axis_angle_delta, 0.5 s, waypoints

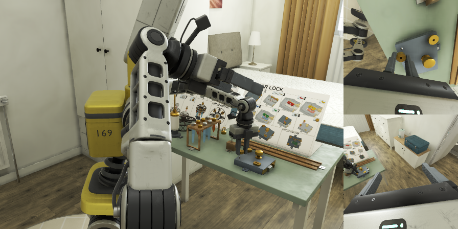R 252 -294 492, 90 13 -42, 24 -95 22, 110. L 449 226 69, -1 1 -100, 98 21 -1, 24. Base. Camera 65 -882 652, 7 94 -34, 100 -8 0

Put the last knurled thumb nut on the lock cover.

right position: 0.0 0.0 0.0
left position: 0.0 0.1 -1.0; rotation: -0.12 -0.81 0.57 0.3; gripper: 1.5
base: 0.0 0.0 0.0
